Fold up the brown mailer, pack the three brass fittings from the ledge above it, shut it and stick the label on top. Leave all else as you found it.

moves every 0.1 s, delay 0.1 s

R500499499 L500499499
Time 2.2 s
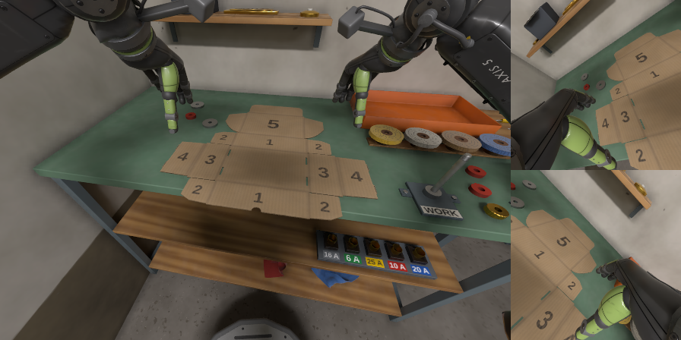C544 R554556351500600501495499600096t515488623i521606624m504606625r487607622l472604602e611546289 L464551335501600500506500400096t515512623i521394624m504394625r487393622l472396602e399531284

R500497499 L500498499
R500494499e500495500 L500494499e500495500
R499489499e500490500 L499489499e500490500
R499483499e500484500 L499484499e499485500
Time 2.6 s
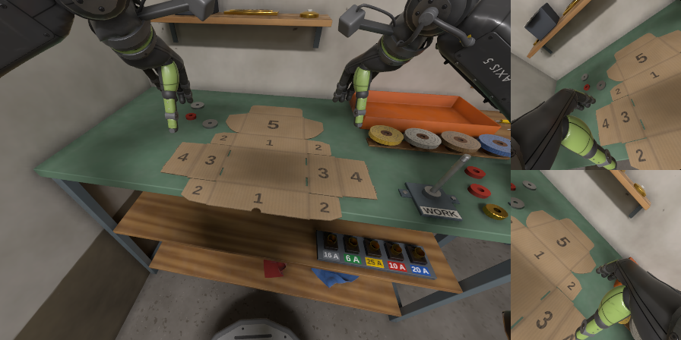C544 R554556351500600501495499600096t515488623i521606624m504606625r487607622l472604602e610547289 L464550335501600500505499400096t515512623i521394624m504394625r487393622l472396602e399532284

R500479499e500481500 L499480499e500481500
R500475499e499479501 L500475499e501478500
R500474499e498478501 L500474498e502478500
R499477499e499480501 L500477498e501480500
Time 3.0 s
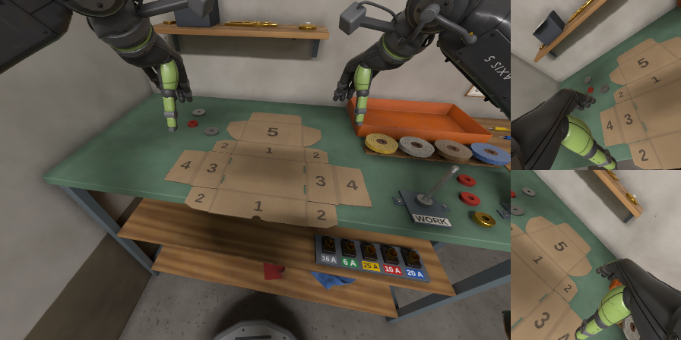C544 R554555351500600501495499600096t515488623i521606624m504606625r487607622l472604602e610547289 L464549335501600499505499400096t515512623i521394624m504394625r487393622l472396602e399532284

R499480498e500481500 L499480499e500482500
R499482499e500482500 L499482499e500483501
R500480499e500481500 L499480499e500481501
R499478499e500480500 L500478499e500479500
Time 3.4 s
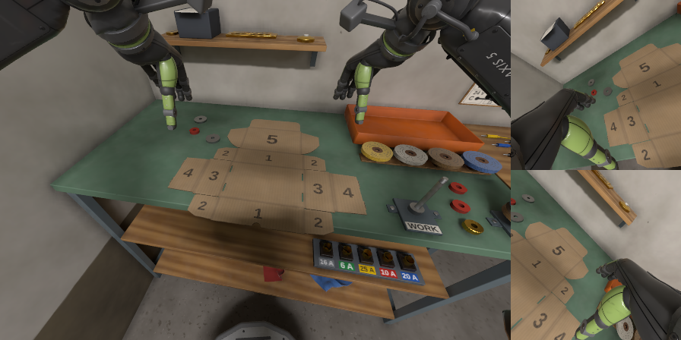C544 R554555351500600501495499600096t515488623i521606624m504606625r487607622l472604602e610546289 L464549335501600499505499400096t515512623i521394624m504394625r487393622l472396602e399532284

R499479499e500480500 L500479499e500480500
R500480499e500481500 L500480499e500481500
R500480498e500482500 L500481499e500481500
R500481498e500482500 L500481499e500482500
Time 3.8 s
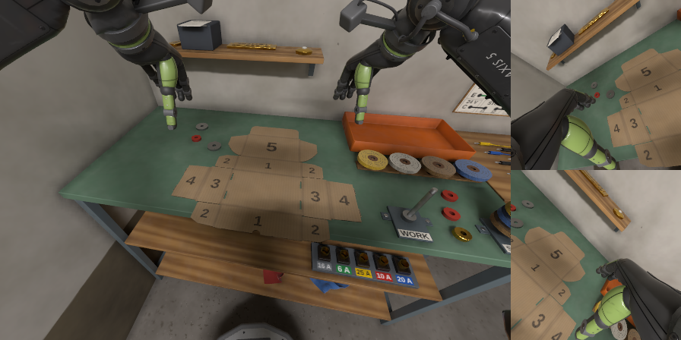C544 R554555351500600501495499600096t515488623i521606624m504606625r487607622l472604602e610546289 L464549335501600500506500400096t515512623i521394624m504394625r487393622l472396602e399531284

R499480499e500482501 L499480498e500482501
R499479499e500480501 L499479498e500481501
R499478499e500479500 L499478499e500479500
R500478499e500479500 L500478499e500479500
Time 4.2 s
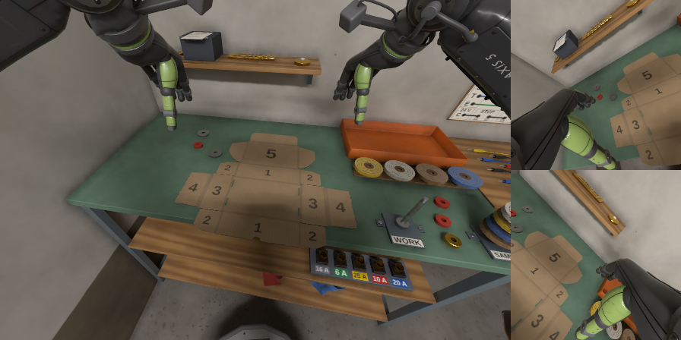C544 R554555351500600501495499600096t515488623i521606624m504606625r487607622l472604602e610547289 L464549335501600500506499400096t515512623i521394624m504394625r487393622l472396602e399532284

R500478499e500480500 L500479499e500480500
R500479498e500480500 L500479499e500480500
R500480498e500481501 L499480499e500481500
R499479499e500481501 L499479498e500481501
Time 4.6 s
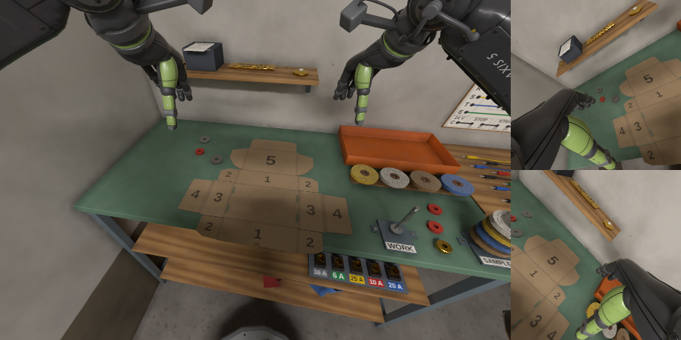C544 R554555351500600501495499600096t515488623i521606624m504606625r487607622l472604602e610545289 L464549335501600500505499400096t515512623i521394624m504394625r487393622l472396602e399530283

R499477499e499479501 L499478498e500479501
R499478499e500479500 L500479499e500479500
R500481499e500481500 L500481499e500481500
R500486498e501484500 L500486498e499484501
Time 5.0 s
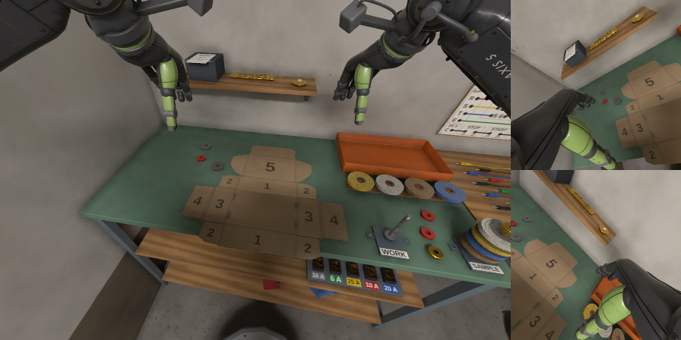C544 R554555351500600501495499600096t515488623i521606624m504606625r487607622l472604602e610547289 L464549335501600500506499400096t515512623i521394624m504394625r487393622l472396602e399531283

R500491498e501490500 L499491498e499490501
L499496499
hold
hold
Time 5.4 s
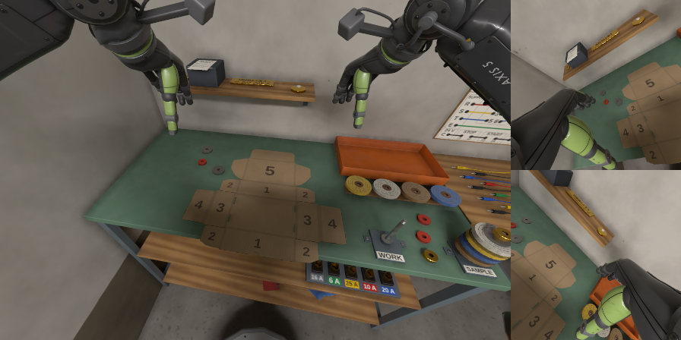C544 R554557350500600501495499600096t515488623i521606624m504606625r487607622l472604602e611547288 L464551335501600500506499400096t515512623i521394624m504394625r487393622l472396602e399532283

hold
hold
R499498499 B500501498
B500506488
B501514470
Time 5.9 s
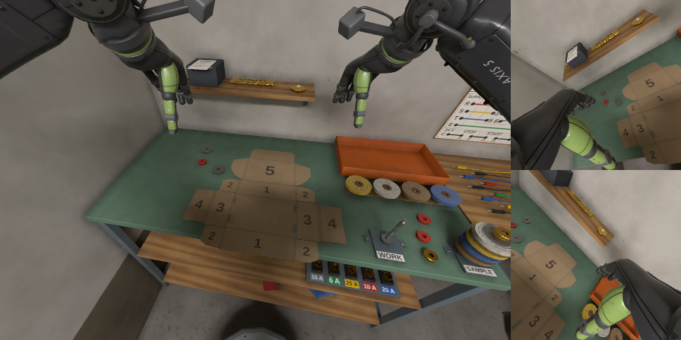C544 R554557350500600501495499600096t515488623i521606624m504606625r487607622l472604602e611547289 L464551335501600500506500400096t515512623i521394624m504394625r487393622l472396602e399531283

B502522453
B503527444
B503526447
B502521457
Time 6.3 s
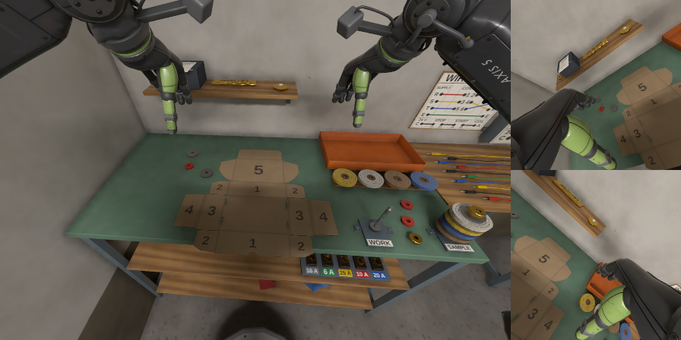C544 R553557351500600501495499600096t515488623i521606624m504606625r487607622l472604602e610546287 L463551335501600500506500400096t515512623i521394624m504394625r487393622l472396602e398532285

B501512474
hold
hold
hold
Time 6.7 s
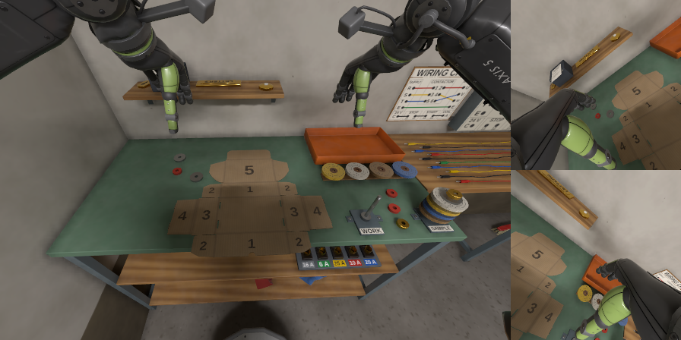C544 R554556351500600501495499600096t515488623i521606624m504606625r487607622l472604602e612547288 L464551335501600499506499400096t515512623i521394624m504394625r487393622l472396602e401531284

hold
hold
hold
hold
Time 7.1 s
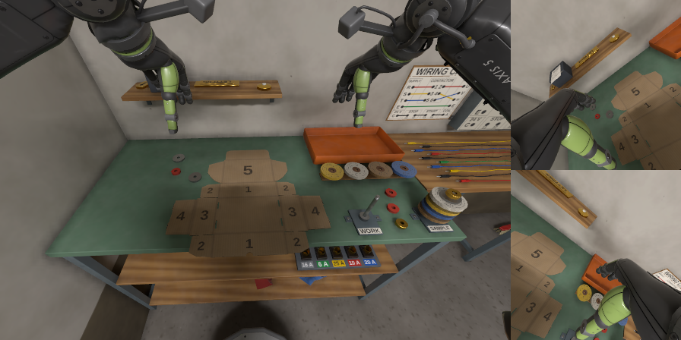C544 R554557350500600501495499600096t515488623i521606624m504606625r487607622l472604602e610547289 L464551335501600500506500400096t515512623i521394624m504394625r487393622l472396602e398531283

hold
hold
hold
R499499498500500501500
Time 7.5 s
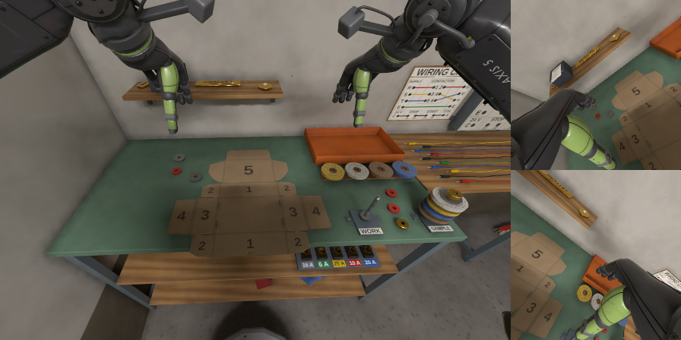C544 R554557351500600501495499600096t515488623i521606624m504606625r487607622l472604602e611547289 L464551335501600500506499400096t515512623i521394624m504394625r487393622l472396602e399531283

R495500498500500503500
R491502498499499506500
R487503497498499509500e501504500
R483504496496499513500e502501498
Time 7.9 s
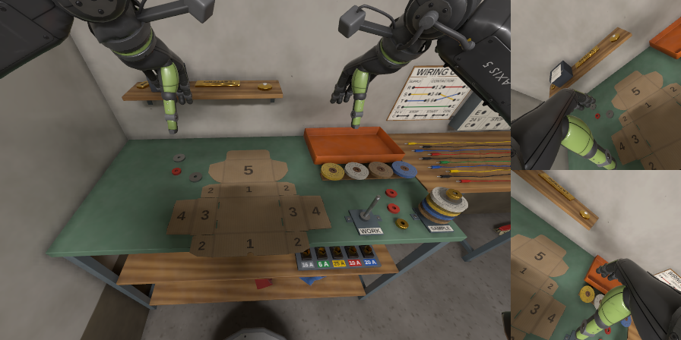C544 R552557350495600500494500600096t515488623i521606624m504606625r487607622l472604602e611547289 L464551335501600500506500400096t515512623i521394624m504394625r487393622l472396602e399531283

R479504494495499516500e503505498
R476502493494500520500e503506498
R472500491493501524500e504506497
R470498489490501527500e505508496
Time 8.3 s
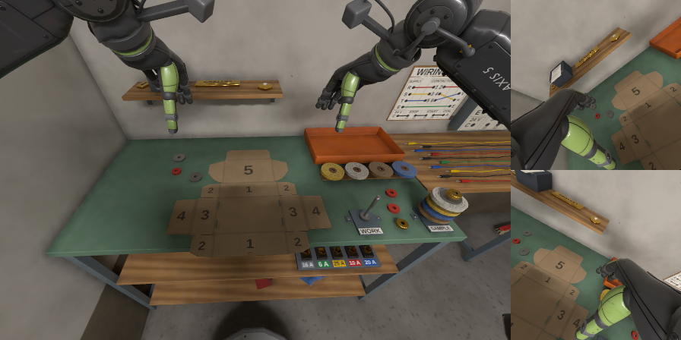C544 R542559348472596493492505600096t515488623i521606624m504606625r487607622l472604602e612549288 L464551335501600500506500400096t515512623i521394624m504394625r487393622l472396602e399531283

R469492488488502530500e505509496
R470487488485504534500e506511495
R472481489482506537500e507512494
R476475491479507539500e506510494
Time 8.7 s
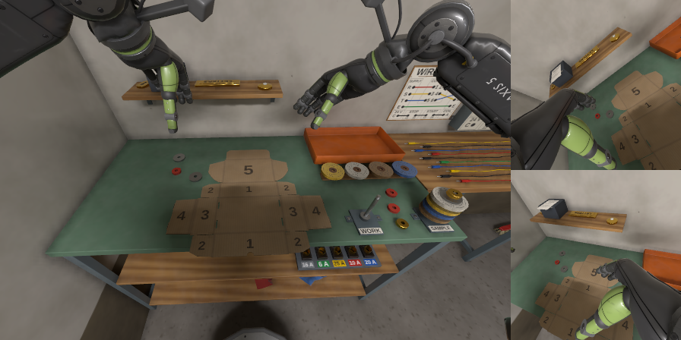C544 R528555343433572479490520598096t515488623i521606624m504606625r487607622l472604602e615553285 L464551335501600500506499400096t515512623i521394624m504394625r487393622l472396602e399531283

R481468495475509541500e507512493
R490463500472510543500e507512492 Le500500500
R500460507469511544500e509512491
R511461515465513545500e507512491
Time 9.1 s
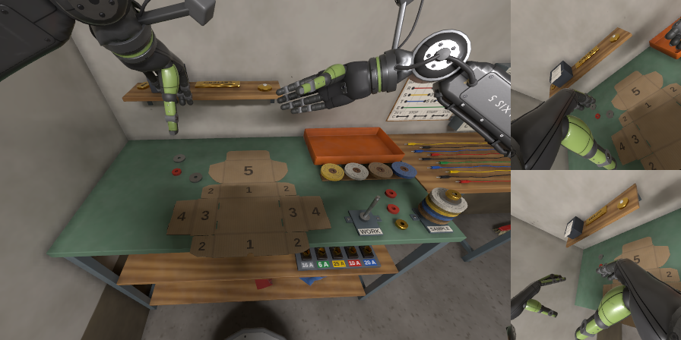C544 R518541341404510474481546587096t515488623i521606624m504606625r487607622l472604602e618558282 L464551335501600500505500400096t515512623i521394624m504394625r487393622l472396602e399532283

R518464522464513546500e505512493
R519474528468511544500e501513498
R514488532473511540500e496516504
R510504535476512534500e492519508
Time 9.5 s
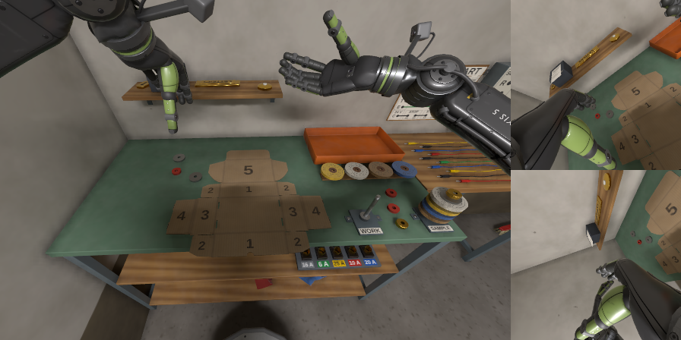C544 R526522354424436508452564560096t515488623i521606624m504606625r487607622l472604602e620564280 L464551335501600500506500400096t515512623i521394624m504394625r487393622l472396602e399531284

R509521538475515529500e490519510
R511535541471517526500e489522510
R514535539468517526500e486522512
R520521537467517529500e482520515
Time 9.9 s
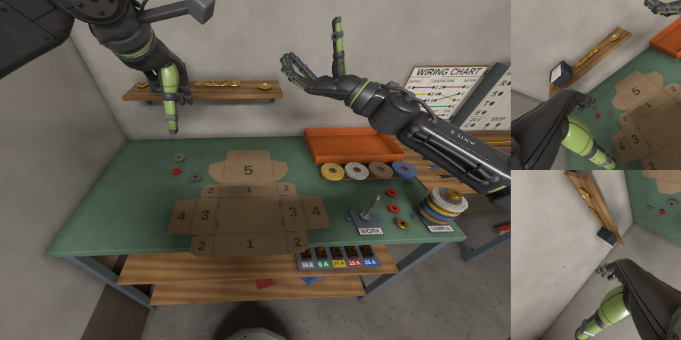C544 R532530370458421545438561549096t515488623i521606624m504606625r487607622l472604602e617571282 L464551335501600499506499400096t515512623i521394624m504394625r487393622l472396602e399531283

R523509534467515533500e478517518
R523511530466513535500e475516519
R519521524463511535500e474518517
R513534516461508533500e474518515
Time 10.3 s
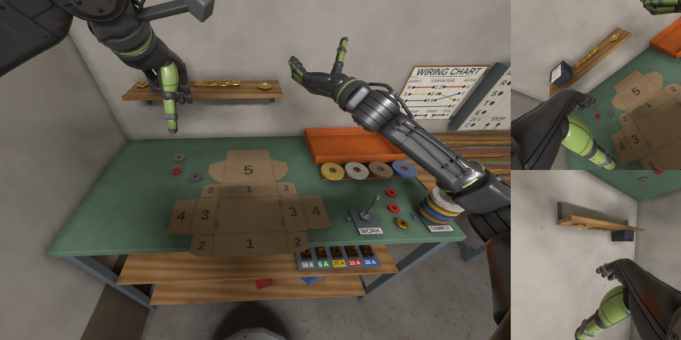C544 R543539388505446584420549536096t515488623i521606624m504606625r487607622l472604602e608579289 L464551335501600500506500400096t515512623i521394624m504394625r487393622l472396602e399531283

R505542507460505531500e475519512
R500549500459503530500e476516511
R500557498457504530500e478514509
R503562498456507529500e480510508
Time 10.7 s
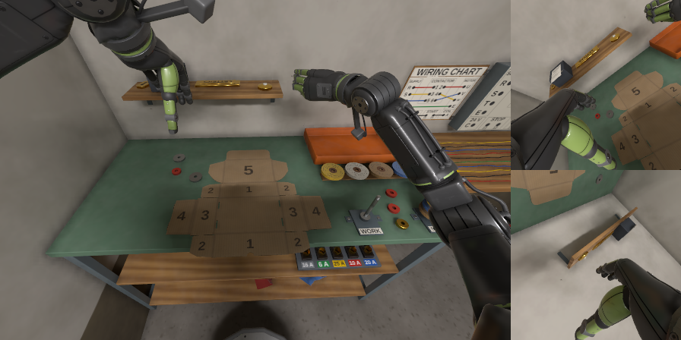C544 R547559393523511597405523520096t515488623i521606624m504606625r487607622l472604602e598586294 L464551335501600500506499400096t515512623i521394624m504394625r487393622l472396602e399531283

R504560496458509526500e483507507
R501552491462508523500e486505505
R498545486466507520500e488505504
R495537483469506518500e488505504
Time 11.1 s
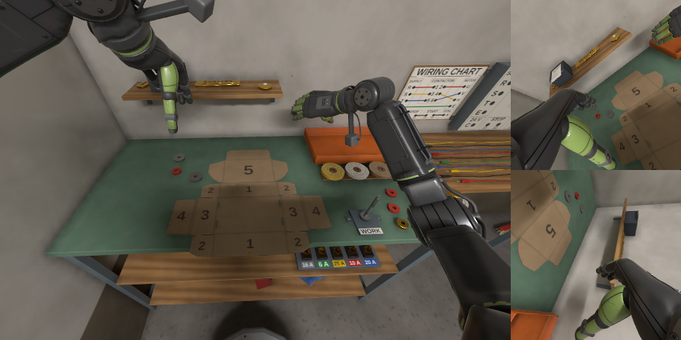C545 R548590389512578562403495525096t515488623i521606624m504606625r487607622l472604602e590591296 L464551335501600500506499400096t515512623i521394624m504394625r487393622l472396602e399531283

R493531482472505516500
R492523482475504513500
R493518484479503511500
R494513486483502509500
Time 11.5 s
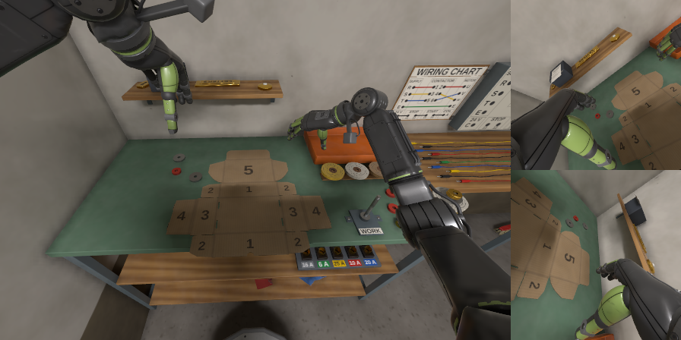C544 R545603382497596529407487535096t515488623i521606624m504606625r487607622l472604602e587592297 L464551335501600500506500400096t515512623i521394624m504394625r487393622l472396602e399531283

R495510488486501507500
R496505491491501505500
R498502494495501503500
R499500497
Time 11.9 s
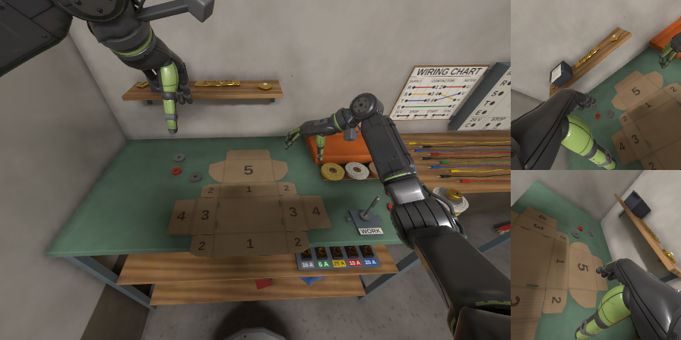C545 R542608376486599508410484540096t515488623i521606624m504606625r487607622l472604602e585593297 L464551335501600500506500400096t515512623i521394624m504394625r487393622l472396602e399531283

hold
hold
R500499499
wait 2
R500498498
hold
R500498498
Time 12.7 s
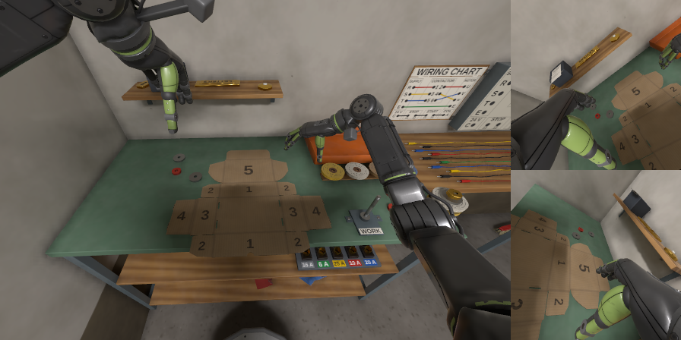C545 R542608376486599507410484540096t515488623i521606624m504606625r487607622l472604602e585593298 L464551335501600500506499400096t515512623i521394624m504394625r487393622l472396602e399531283

hold
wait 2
Li499500500m500513500r500505501
Li497500500m500539491r500528499l501515506
Li495500500m501556468r501560478l505546502
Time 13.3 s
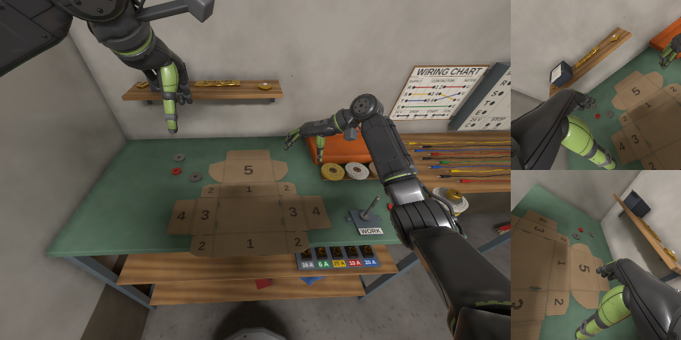C544 R542608375486599507410484540096t515488623i521606624m504606625r487607622l472604602e585593298 L464551335501600500506500400096t515512623i521394624m504402625r488396622l472396602e399531283

Li495500500m502546454r502559452l507563478
Lm502523460r504534448l506547454
Lm501506479l503519457
Lr500500488l500500479
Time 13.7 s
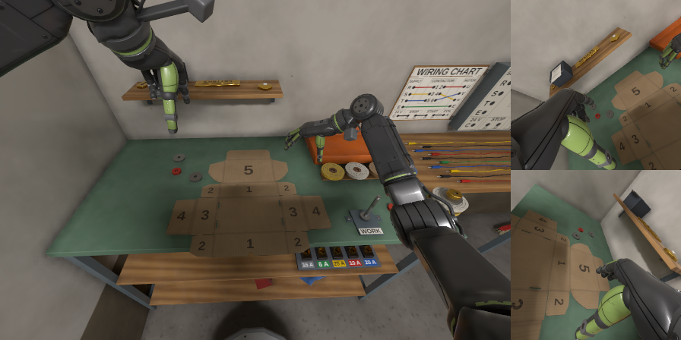C544 R542608375486599507410484540096t515488623i521606624m504606625r487607622l472604602e585593298 L464551335501600500506500400072t515512623i515395624m506456576r490460570l479462567e399531283

Lr500500497l500498495
Lm500500499l501500498
Ri499500500m500490500r500497501 Lr500500499l501500498
Ri497500500m500466493r500476499l501488505
Ri495500500m501445471r501442481l504457504 Ll500500499
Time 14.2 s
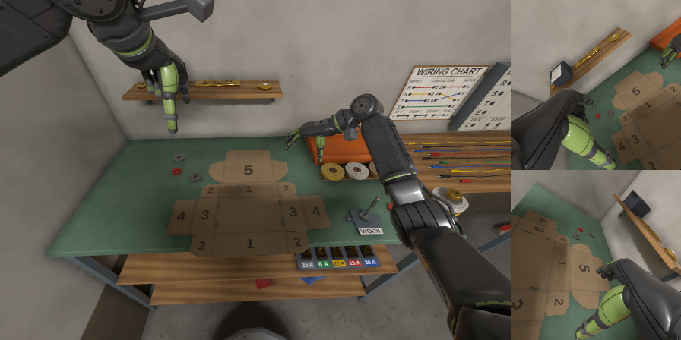C544 R542608375486599507410484540096t515488623i521606624m504600625r488605622l472604602e585593298 L464551335501600500506500400072t515512623i515395624m506456574r490460566l479461560e399531283

Ri495500500m502451457r502440455l507437481
Rm502473461r503462450l506450456
Rm501492479r501489464l503478459
Rm500498493r501499486l500498478
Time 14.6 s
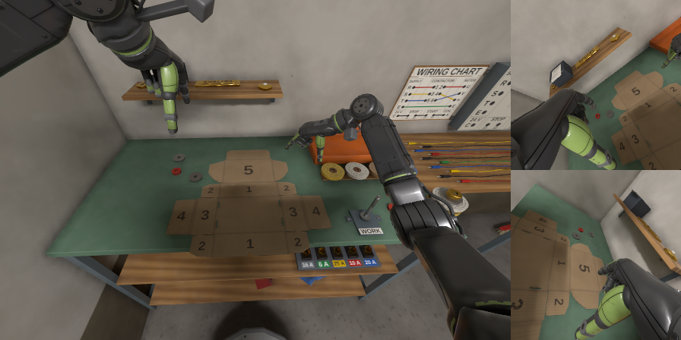C544 R542608375486599507410484540072t515488623i515605624m506544579r490540572l479538569e585593298 L464551335501600500506500400072t515512623i515395624m506456574r490460566l479461560e399531283

Rm500499495r500500495l500501491
Rt500502501i500496501m500500496r500500498
R500503498t500512502i500483499 L502509501500506500500
R500509498t500512501i500483497 L506522505500513500500
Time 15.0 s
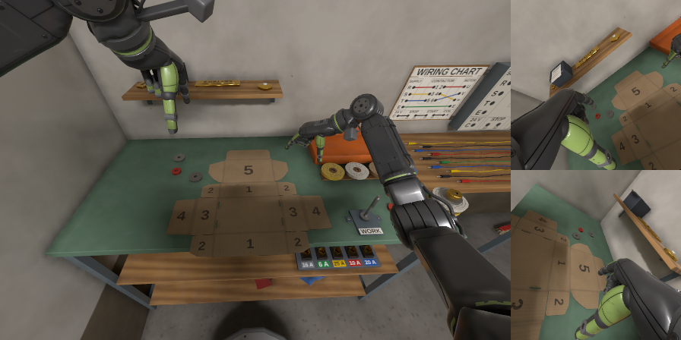C544 R542608375486599507410484540070t515489623i515603624m506544575r490540567l478539561e585594298 L464551335501600500504500400072t515512623i515395624m506456574r490460566l479461560e399531283

R500513499t500513501i500486492 L508529507500517500500
R499514499i501487484 L508530507500519500500
R499514499i501489487 L509530507500519500500
R500514498t500500497i501490491 L509531507500518500500
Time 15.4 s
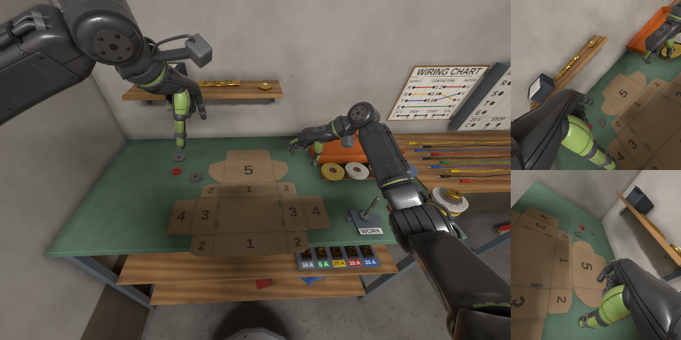C545 R542614375486599507410484540042t515504626i516579612m506544574r490540566l478539560e585596296 L467564338500600499479499402072t515512623i515395624m506456574r490460566l479461560e396539284

R500513498t500504493i501491498 L509531507500518500500
R500513499500500500500t500510486i501490500 L508530507500519500500
R500513499t500511483i500495500 L508530507500519500500
R500514499t501510488i501496500 L509531508500519500500e502517504
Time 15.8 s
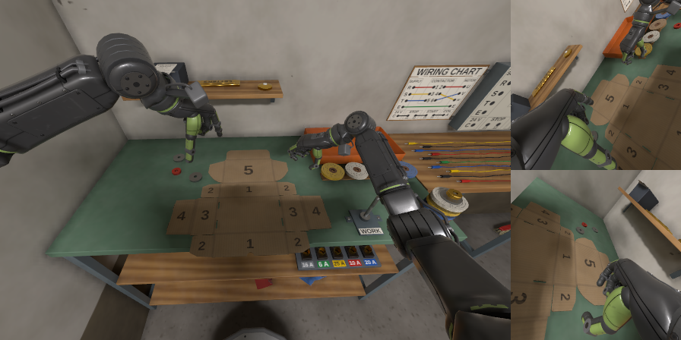C544 R542621375486599506410484540029t516512616i517568608m506544574r490540566l478539560e585598295 L471577342499600499452499412072t515512623i515395624m506456574r490460566l479461560e395549286

R500513499t501509494i500498500 L509530508500518500500
R500513498t501510498 L509530507500518500500
R500514498t500503499i500497499l501500499 L509530507500518500500
R500514498t500498500i500499500 L509530507501519500500
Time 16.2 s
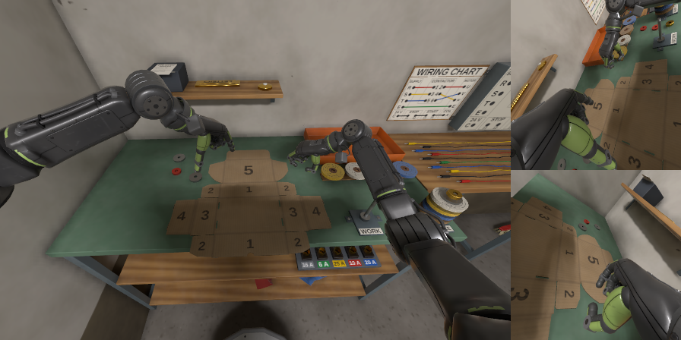C545 R542627375486599506410485540016t517523606i517566608m506544574r490540566l478539560e584601294 L475591346499600498430498429072t515512623i515395624m506456574r490460566l479461560e397557288

R500513499t501502500 L508530507501519500500
R500513499 L508530507500518500500
R500513499t500505500 L509530507500518500500
R500513498t500504500 L509530508501519501500
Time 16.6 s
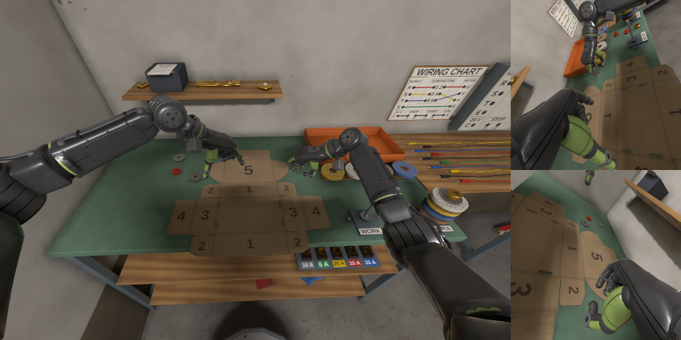C545 R542634375486599506410484540014t517525606i517565608m506544574r490540566l479539559e583603292 L479605350499600499413498451072t515512623i515395624m506456574r490460566l479461560e401565291

R500513498t500506498i501494497m500500498r500501498l500501499 L508530508501519501500
R500513498t500500499i500499500m501500500r500501500l500501500 L508530507500518500500
R500513499t500499500i500501500m500500501 L508535507500518500500
R500514499t500499501r500500501l500500501 L507541507500517501500e527518509
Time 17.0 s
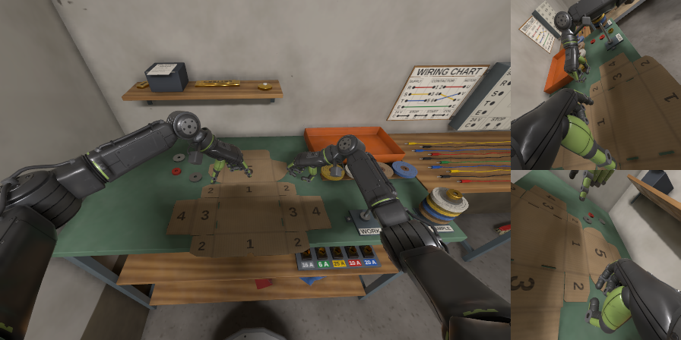C545 R542640375486599506410484540009t517529605i518562607m507543573r490540566l479539559e582605291 L482619354498600499403498477072t515512623i515395624m506456574r490460566l479461560e409573294

R499513499 L504545504501512501500e522518506
R500513498 L501548501501506500500
R499513498 L499545499
R499513498 L498536499
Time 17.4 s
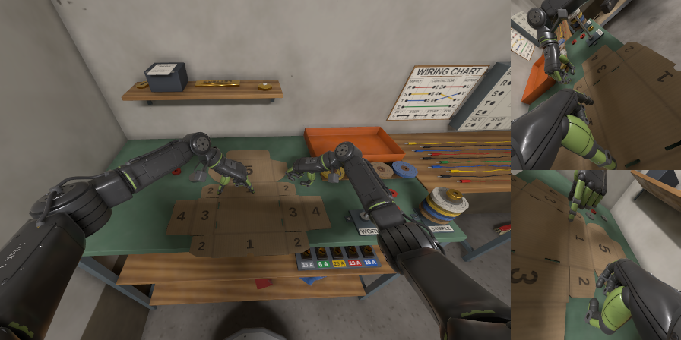C545 R542647375486599506410484540011t517529606i518565608m506544575r490540566l479539560e581606291 L484639356498600499400498491072t515512623i515395624m506456574r490460566l479461560e417582296

R499511498 L499525499
R500509498 L500517499
R500510499 L500513499
R500513499 L500512498
